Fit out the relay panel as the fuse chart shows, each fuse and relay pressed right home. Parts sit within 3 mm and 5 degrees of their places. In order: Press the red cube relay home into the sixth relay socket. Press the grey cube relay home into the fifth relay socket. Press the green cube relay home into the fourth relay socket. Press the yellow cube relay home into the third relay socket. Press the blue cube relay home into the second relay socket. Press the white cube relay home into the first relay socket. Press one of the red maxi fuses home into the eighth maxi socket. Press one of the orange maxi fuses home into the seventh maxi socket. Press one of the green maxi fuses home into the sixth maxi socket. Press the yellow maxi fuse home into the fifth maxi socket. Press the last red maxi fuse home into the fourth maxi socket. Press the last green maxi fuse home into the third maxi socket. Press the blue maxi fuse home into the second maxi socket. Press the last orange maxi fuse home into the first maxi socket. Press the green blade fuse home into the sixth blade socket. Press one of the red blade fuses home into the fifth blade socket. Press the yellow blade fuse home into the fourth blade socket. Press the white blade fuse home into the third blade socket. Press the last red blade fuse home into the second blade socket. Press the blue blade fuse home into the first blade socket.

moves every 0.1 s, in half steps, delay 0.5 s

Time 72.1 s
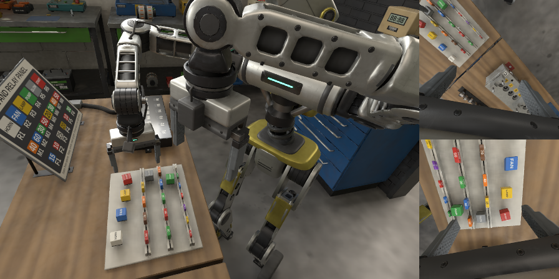C538 R455622378500600500409500460110e445549447 L501563326500600500576500435110e572521318

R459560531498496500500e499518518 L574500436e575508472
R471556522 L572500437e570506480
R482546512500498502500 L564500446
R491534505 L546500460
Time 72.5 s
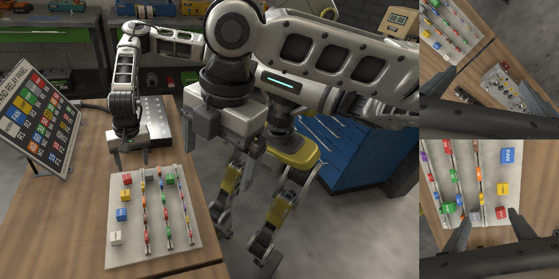C538 R449628382500600500409500458051e445551450 L509563320500600500576500435110e577521315

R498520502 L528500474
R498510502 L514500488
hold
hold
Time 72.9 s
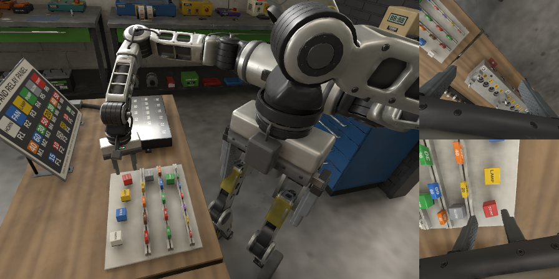C538 R441640388500600500410500456042e445555454 L524563306499600500576500435110e593523309

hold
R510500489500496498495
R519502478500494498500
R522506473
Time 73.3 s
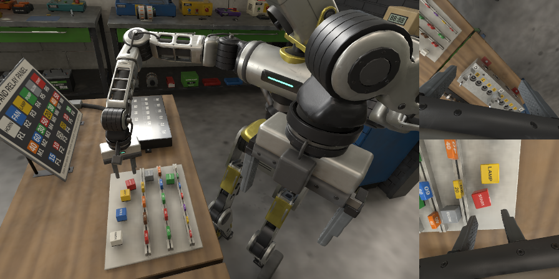C538 R440644388500600500410500456042e445557453 L530563301500600500576500435110e600525307

R522510473
R512516484
R503520494
R500522500
R500520500
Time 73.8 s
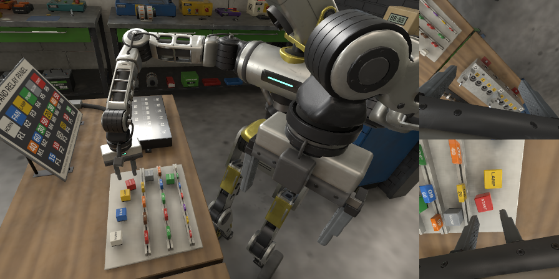C538 R442644386501600500411500454037e445558451 L530563301500600500576500435110e600525307

R500514500
R500508500
hold
hold
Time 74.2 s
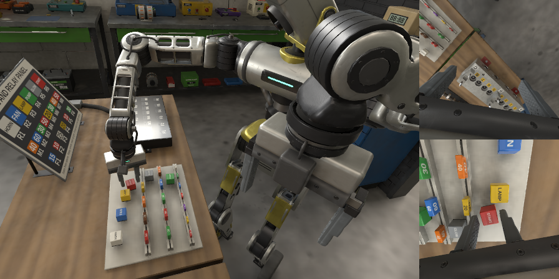C538 R445648382501600500411501454037e445560446 L530563301500600500576500435110e600525307

R500500500500500500463
hold
hold
hold
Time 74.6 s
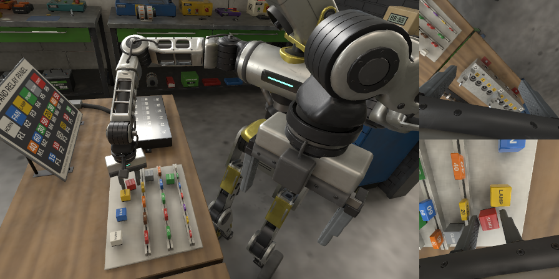C538 R445651382501600500411501454037e445561445 L530563301500600500576500435110e600525307

hold
hold
R500486500
R500468502
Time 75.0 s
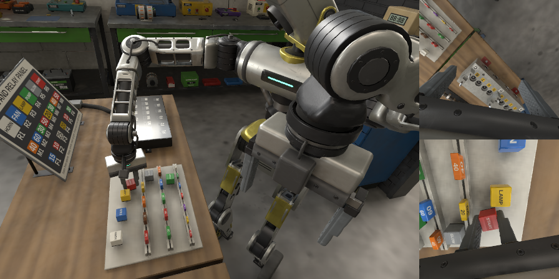C538 R445651382501600500411501454027e445561445 L530563301500600500576500435110e600525307

R496442512
R492424527e502462545 Le500498500
R483430562500502500500
R476450598500504500500
R471474617502506500500
R469492621502506498500
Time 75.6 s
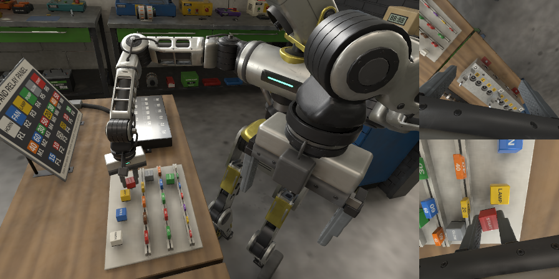C538 R445648382501600500411500454027e445560446 L530563301500600500576500435110e600525307

R467500621502506498500
R466500623502506500500
R468500623500504500500
R469500621500504500500
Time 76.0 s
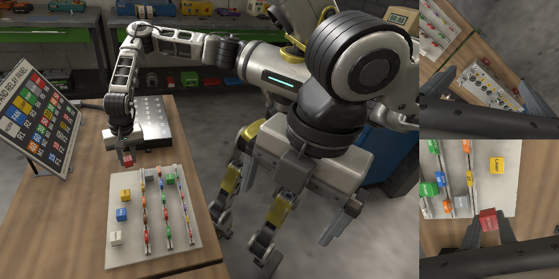C538 R443634392500600499411500454027e447554464 L530563301500600500576500435110e600525307

R468502623502506500500e567522570
R466502622502506500500e564522560
R467502621502506500500e558518547
R469500621502506500500e553514538
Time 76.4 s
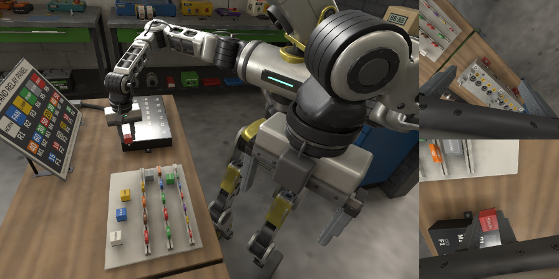C538 R435632422501600500409500459027e457557488 L530563301500600500576500435110e600525307

R468500623500506500500e548512531
R466500622500506500500e535510521
R469500621502504500500
R469500617502504500500
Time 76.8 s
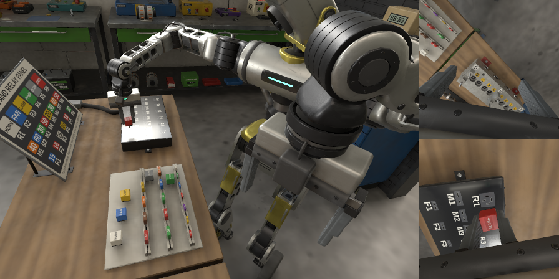C538 R427632450501600499407500463027e472562505 L530563301500600500576500435110e600525307

R471502607502506500500
R475502593502506502500e500504500
R479504574502504502500e494504497
R484506558502504500500e491502495
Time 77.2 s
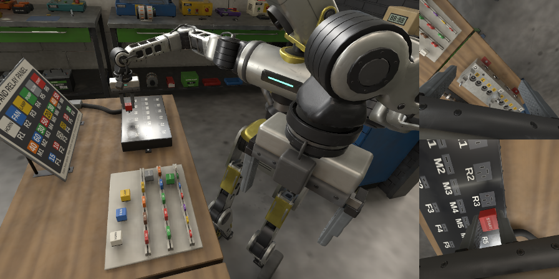C538 R420632477501600499406501467027e482565511 L530563301500600500576500435110e600525307

R489510535
R494512517500502500500
R497506506
hold
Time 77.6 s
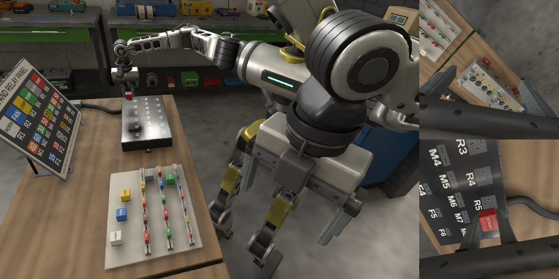C538 R414632501501600499404500471027e484565512 L530563301500600500576500435110e600525307

hold
hold
R498506500
R498514500
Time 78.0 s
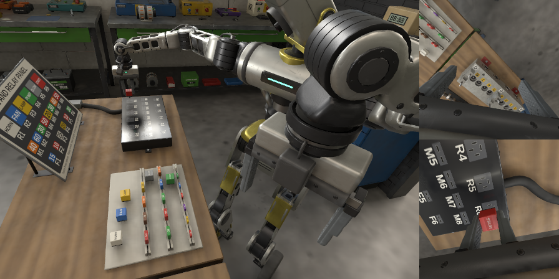C538 R412634510501600500404501473027e482565511 L530563301500600500576500435110e600526307

R498518498
R498518498
R498514500
R500510500
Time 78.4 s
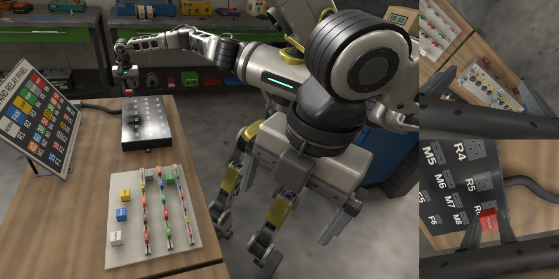C538 R411635510501600500404500473027e482565511 L530563301500600500576500435110e600526307

R500510500
R500512500
R500514500
R500518500
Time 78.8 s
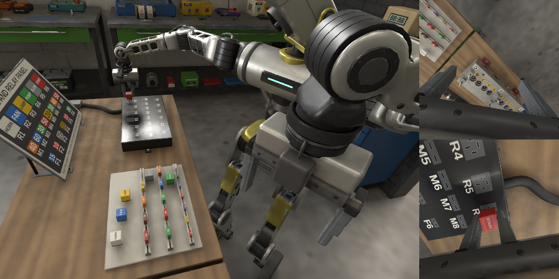C538 R411639510501600500404501473027e481565511 L530563301500600500576500435110e600526307

R500522500
R500524500
hold
hold
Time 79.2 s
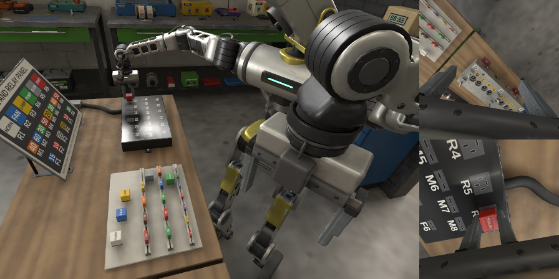C538 R411641510501600500404501473027e480566510 L530563301500600500576500435110e600526307

R500510500
R500504500
hold
hold
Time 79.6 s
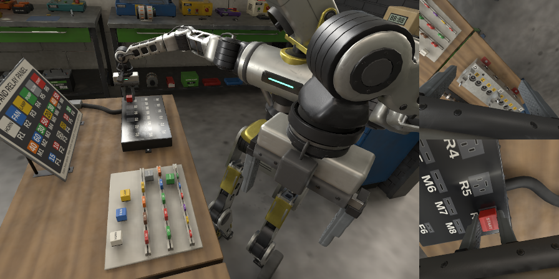C538 R411643510500600500404500473027e479566510 L530563301500600500576500435110e600526307

hold
R500502500500500500515
hold
hold
hold
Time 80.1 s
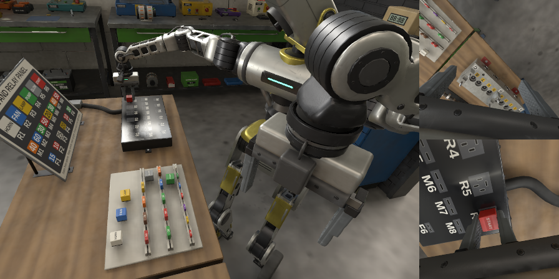C538 R411643510500600500404500473027e479566510 L530563301500600500576500435110e600526307

R500498500
R500494500
R500484500e508504503
R503472494
